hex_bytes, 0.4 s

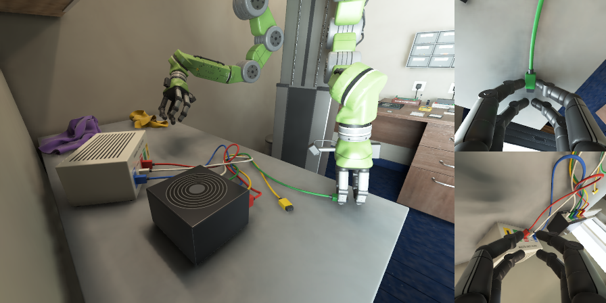R -190 182 692, -3 66 -75, 81 -42 -41, 18, tips 18 -17 146, 18 17 147, -18 17 147, -18 -17 146. L 286 307 407, 13 99 -5, 38 0 93, 14, tips 18 15 147, 18 -15 147, -18 -9 147, -18 10 147. Base. Camera 325, -1 41 91, 100 2 0

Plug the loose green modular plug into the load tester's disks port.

800800800800800800DB4800800800800800800800800800800800800800800800800800800FFF7FF6F778880096875780094D7388006BF739800800800
